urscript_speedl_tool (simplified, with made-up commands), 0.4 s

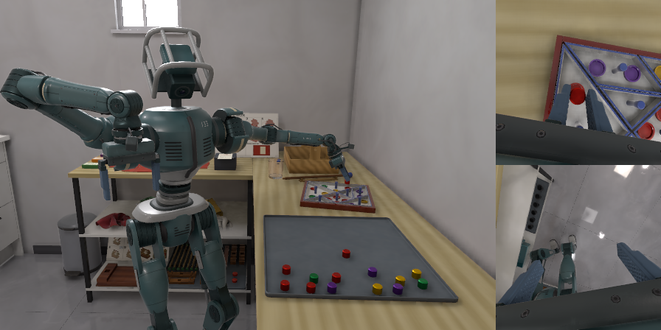R -280 291 827, 0 100 0, -81 0 -59, 110. L 494 514 1668, 48 87 -14, -29 0 -96, 24. Base. Camera 583, 0 26 96, 100 -1 0

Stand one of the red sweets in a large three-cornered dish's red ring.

right: speedl(in_tool([0.000, 0.000, 0.000, 0.00, 0.00, 0.00]), a=5)
right: rq_move(0)
left: speedl(in_tool([-0.001, -0.002, 0.005, 0.00, 0.00, 0.00]), a=5)
left: rq_move(201)
set_base([0.000, 0.000, 0.000])
